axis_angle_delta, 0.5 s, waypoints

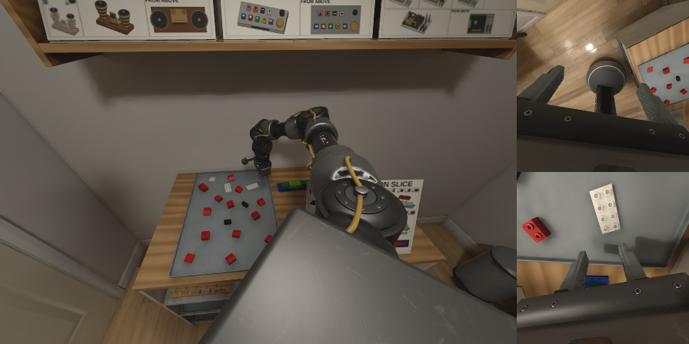R 467 -614 60, 0 0 -100, 84 -54 0, 46. L 586 185 484, 0 0 -100, 0 -100 0, 110. Base. Head -54 41. Camera 100 -69 693, 44 -61 -66, -81 -58 0

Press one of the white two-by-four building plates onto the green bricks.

right position: 3.9 3.2 -1.1; rotation: 0.00 0.01 1.00 2.6
left position: 0.0 0.0 0.0
base: 0.0 0.0 0.0
head: 0.1 0.0
